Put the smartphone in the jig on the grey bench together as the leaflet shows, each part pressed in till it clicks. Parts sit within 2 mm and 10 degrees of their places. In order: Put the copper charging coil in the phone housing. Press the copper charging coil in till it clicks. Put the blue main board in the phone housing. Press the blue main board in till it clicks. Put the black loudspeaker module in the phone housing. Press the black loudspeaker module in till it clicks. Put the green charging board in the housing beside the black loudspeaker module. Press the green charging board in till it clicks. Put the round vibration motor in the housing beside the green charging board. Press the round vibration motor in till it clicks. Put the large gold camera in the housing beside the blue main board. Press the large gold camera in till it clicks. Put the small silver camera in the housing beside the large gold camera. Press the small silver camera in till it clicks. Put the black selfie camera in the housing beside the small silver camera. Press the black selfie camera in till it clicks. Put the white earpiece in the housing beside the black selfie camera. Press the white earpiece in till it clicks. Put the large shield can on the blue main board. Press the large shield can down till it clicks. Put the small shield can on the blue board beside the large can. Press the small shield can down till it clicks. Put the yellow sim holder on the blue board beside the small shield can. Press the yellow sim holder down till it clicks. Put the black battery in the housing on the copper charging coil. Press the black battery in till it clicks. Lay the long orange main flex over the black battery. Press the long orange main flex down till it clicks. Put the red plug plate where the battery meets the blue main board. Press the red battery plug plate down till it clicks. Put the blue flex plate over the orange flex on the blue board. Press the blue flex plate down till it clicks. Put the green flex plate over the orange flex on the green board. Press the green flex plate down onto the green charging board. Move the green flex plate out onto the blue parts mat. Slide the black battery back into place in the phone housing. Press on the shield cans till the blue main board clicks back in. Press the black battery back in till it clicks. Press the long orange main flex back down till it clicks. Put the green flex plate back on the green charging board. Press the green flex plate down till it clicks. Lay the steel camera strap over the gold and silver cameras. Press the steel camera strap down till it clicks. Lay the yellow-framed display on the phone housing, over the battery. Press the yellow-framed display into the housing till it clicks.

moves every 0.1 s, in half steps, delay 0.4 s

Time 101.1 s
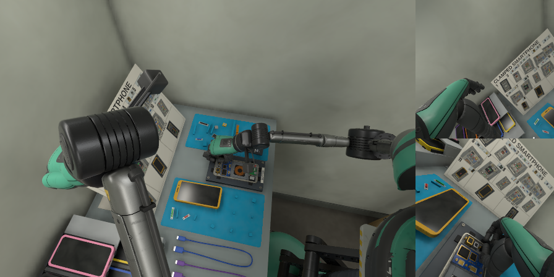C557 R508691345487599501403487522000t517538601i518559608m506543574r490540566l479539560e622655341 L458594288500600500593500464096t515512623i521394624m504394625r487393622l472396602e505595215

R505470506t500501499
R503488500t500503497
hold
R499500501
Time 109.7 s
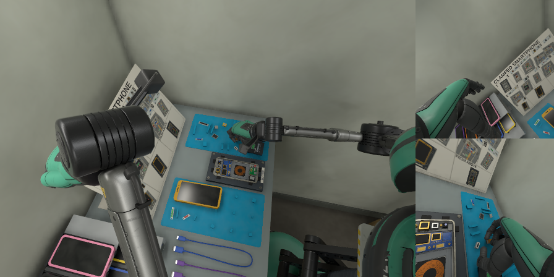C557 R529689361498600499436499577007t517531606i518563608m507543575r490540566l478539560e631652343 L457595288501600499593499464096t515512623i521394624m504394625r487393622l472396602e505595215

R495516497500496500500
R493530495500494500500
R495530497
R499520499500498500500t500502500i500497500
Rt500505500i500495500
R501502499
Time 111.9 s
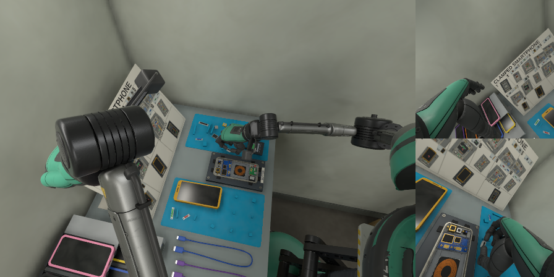C557 R518685352499600499411499546003t517533607i519559608m507544566r491540559l479540553e626649347 L457595288501600499593499464096t515512623i521394624m504394625r487393622l472396602e505595215

R496504496500494500500
R499502499
hold
hold
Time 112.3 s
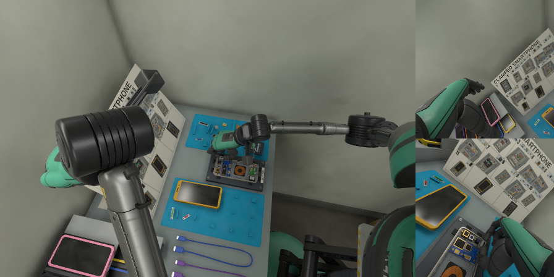C557 R512688347499600498403499524004t518533607i519559608m507545564r490541558l478541553e622648349 L457595288501600499593499464096t515512623i521394624m504394625r487393622l472396602e505595215

hold
R501504501501494501500
R500508503501490501500
R500510503500492500500
R499508501t500503498
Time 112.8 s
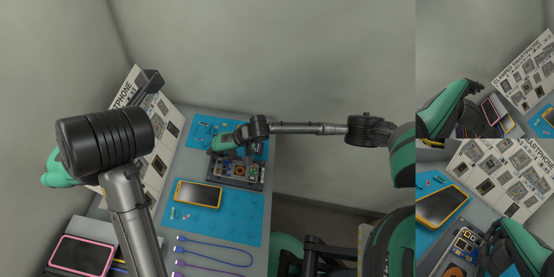C557 R512688347499600498402499522004t518533607i518559608m507545564r490542558l478541552e621648349 L457595288501600499593499464096t515512623i521394624m504394625r487393622l472396602e505595215

R500504500t500501500i500499500
Rt500499500i500501500
Rt500498500i500502500
R500502500t500498500
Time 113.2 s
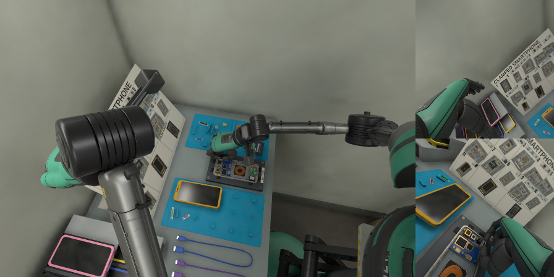C557 R512690347498600499402499517004t518533607i518559608m507545564r490542558l478541552e622648349 L457595288501600499593499464096t515512623i521394624m504394625r487393622l472396602e505595215

hold
R500498500t500501500i500502500m500499504r500500502l500499502
R500492500t500501500
R500486500m500499504r500498503
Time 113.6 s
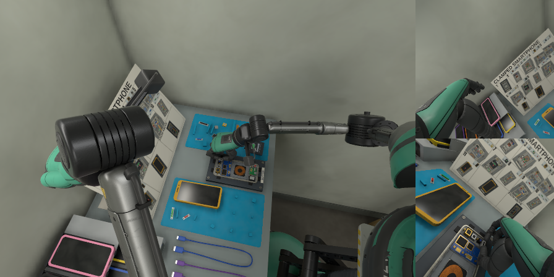C557 R512690347499600499401499517005t518533606i518559608m507545564r490542558l478541552e622648349 L457595288501600499593499464096t515512623i521394624m504394625r487393622l472396602e505595215

R501484507m500500504r500498503l501499504
R503484513m500500505r500498503
R504490510r500500502l501500504
Rm499500503r500500502l500500502
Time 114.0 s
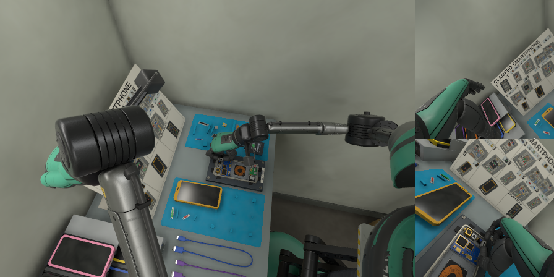C557 R512690347499600499401499517006t518532606i518562608m507544567r490542559l478540554e621648349 L457595288501600499593499464096t515512623i521394624m504394625r487393622l472396602e505595215

R500500500r500500502l500500502
Rr500500502
R496500498500500503500
R485504495501500513500i500499500r500501501
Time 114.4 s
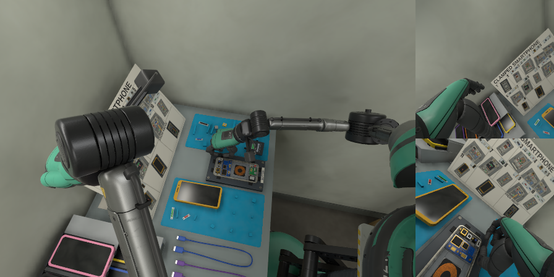C557 R512687349498600499401499517006t518532606i518562608m507543572r490539563l479539558e622647350 L457595288501600499593499464096t515512623i521394624m504394625r487393622l472396602e505595215

R475508490502500520500
R481514490503500516500
R492516497r500500501
R499520499
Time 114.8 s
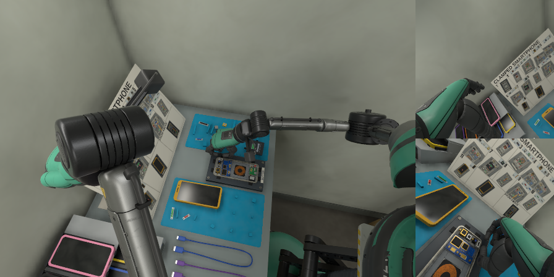C557 R511687349497600499401497517006t518532606i518562608m506543574r490540565l479539560e622647350 L457595288501600499593499464096t515512623i521394624m504394625r487393622l472396602e505595215

R501524501
R503530500
R500534500t500498503
R500534500t500497504
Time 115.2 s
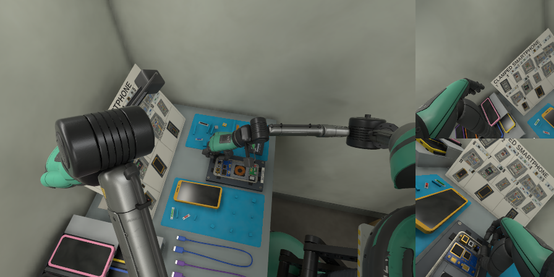C557 R507690348487599500402488517005t518533605i518562608m506543574r490540566l479539560e623649347 L457595288501600499593499464096t515512623i521394624m504394625r487393622l472396602e505595215

R499528501t500496506
R499508501t500495507
R498486504t501494508
R499470508
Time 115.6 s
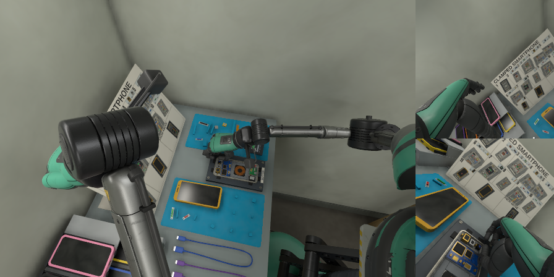C557 R508691347487599501402487517003t517535602i518562608m506543574r490540566l479539560e623650347 L458594288500600500593500464096t515512623i521394624m504394625r487393622l472396602e505595215

R504462510t501495504
R504470507t500501499
Rt500503497
R500498500
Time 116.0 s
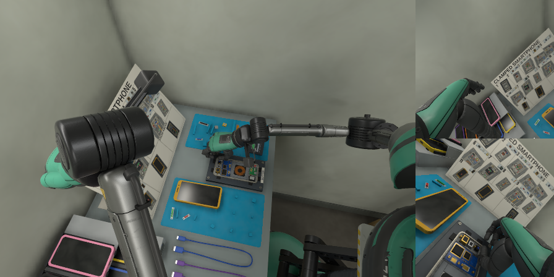C557 R507689348488599500402489517006t517531608i518562608m506543574r490540566l479539560e622649347 L457595288501600499593499465096t515512623i521394624m504394625r487393622l472396602e505595215

Rt500502498
R499500501500498500500t499497499i499503500
R499500508499490499500t499496499i499504500
R500500518500478497500i499504500
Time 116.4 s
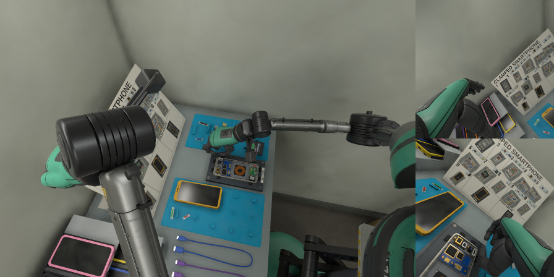C557 R508684349488599500402488517006t518531608i518562608m506543574r490540566l479539560e622648349 L458595288501600499593499464096t515512623i521394624m504394625r487393622l472396602e505595215

R498500531500462497500t500498500
R496502541500450494500
R494500548500446494500
R496498549500446494500
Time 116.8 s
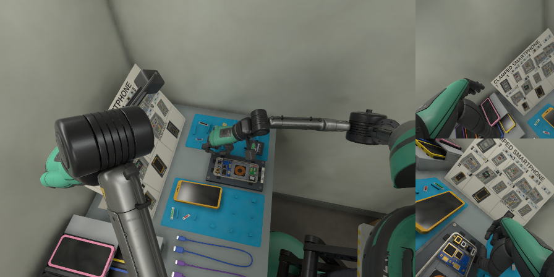C557 R508684350489599499401489512010t517529606i518565608m506543574r490540566l479539560e622647350 L457595288501600499593499464096t515512623i521394624m504394625r487393622l472396602e505595215

R496498546502444496500
R496498544502444496500
R496504544503444497500
R496510544503444497500
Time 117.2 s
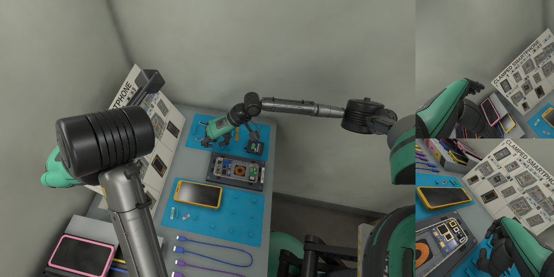C557 R507685359493600497403493477012t517528606i517566608m506543574r490540566l479539560e618640356 L457595288501600499593499464096t515512623i521394624m504394625r487393622l472396602e505595215

R496516541503448497500
R498518534503458497500
R499516523503472497500
R501512513503484497500
